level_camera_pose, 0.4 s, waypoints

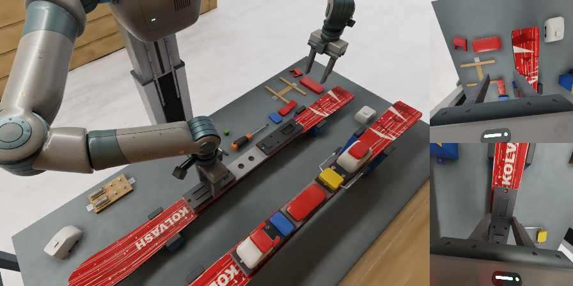R -46 690 330, 0 100 0, -62 0 78, 57. L 384 655 795, 0 100 0, 62 0 -79, 68. Base. Camera 801, -3 81 58, 100 4 0
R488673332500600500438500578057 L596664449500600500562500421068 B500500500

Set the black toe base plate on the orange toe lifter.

R488675332500600500439500579047
